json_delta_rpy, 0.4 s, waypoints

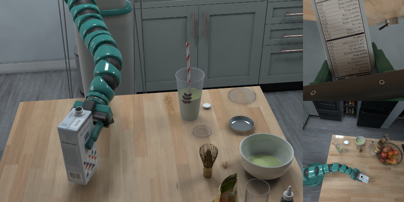R 931 -25 151, 86 -37 -35, 39 92 0, 57. Camera 1893 147 928, -83 3 -56, 6 100 -4

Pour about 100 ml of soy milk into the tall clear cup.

{"arm": {"position": {"x": -15.0, "y": 32.8, "z": 10.4}, "rotation": {"roll": -3.7, "pitch": -0.3, "yaw": 9.2}, "grip": 0.42}}
